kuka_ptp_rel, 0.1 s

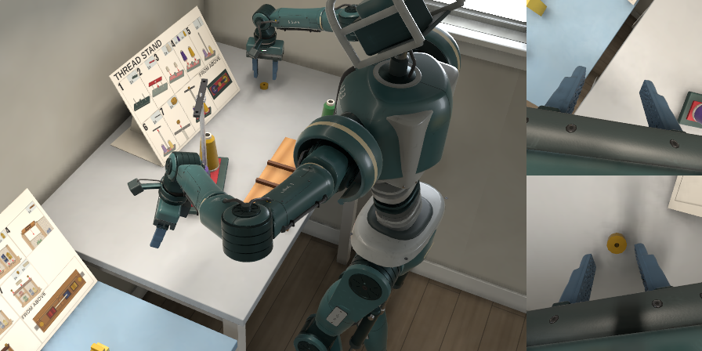R joints 74 33 -88 38 -93 76 -106, 600 -375 56, -1 -1 -100, 93 37 -1, 49. L joints 11 105 -22 128 -105 65 71, 367 426 203, 30 17 -94, 51 -86 0, 67. Torso joints 477. Base. Camera -412 1210 1404, 39 -61 -69, -84 -55 1

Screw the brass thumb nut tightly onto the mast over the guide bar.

R: PTP_REL {A1 -0.88, A2 -1.28, A3 0.09, A4 -2.34, A5 0.13, A6 -0.93, A7 -1.08}
L: PTP_REL {A1 0.05, A2 0.06, A3 -0.08, A4 0.02, A5 0.02, A6 -0.07, A7 0.01}
